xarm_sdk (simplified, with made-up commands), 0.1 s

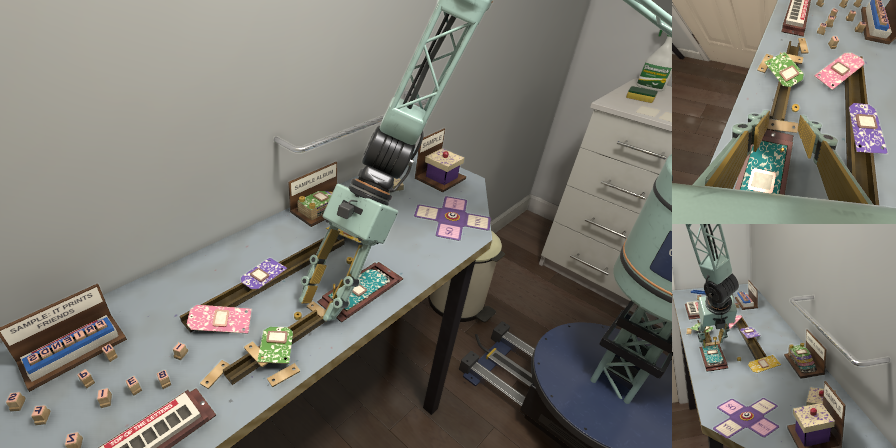R 802 -501 30, 59 4 -81, 6 -100 0, 58. Camera 1249 4 726, -56 -58 -59, -72 69 1
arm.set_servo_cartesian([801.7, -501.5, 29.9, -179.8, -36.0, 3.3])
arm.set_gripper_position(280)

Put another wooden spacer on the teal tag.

arm.set_servo_cartesian([801.7, -501.5, 33.9, -179.8, -35.9, 3.2])
arm.set_gripper_position(255)
